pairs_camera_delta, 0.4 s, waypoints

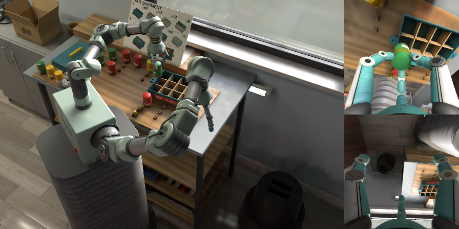R 104 4 1478, 2 70 72, -53 -60 60, 142, tips 0 -82 147, 71 41 147, -71 41 147. L -81 -272 2038, 2 70 71, 96 -22 19, 38, tips 0 27 146, 24 -14 145, -23 -13 146. Base. Camera 2340, -2 -70 -72

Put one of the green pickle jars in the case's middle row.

R: position x=+1 y=+1 z=-1 rotation rx=+0.1 ry=+0.0 rz=+0.0 | L: position x=+69 y=+25 z=-18 rotation rx=+0.1 ry=+0.3 rz=-0.2 grip=-15 thumb thumb_x=+0 thumb_y=-17 thumb_z=-7 index index_x=-21 index_y=+13 index_z=-11 middle middle_x=+22 middle_y=+12 middle_z=-11 | base forward=+0 left=+0 turn_left=+0.0
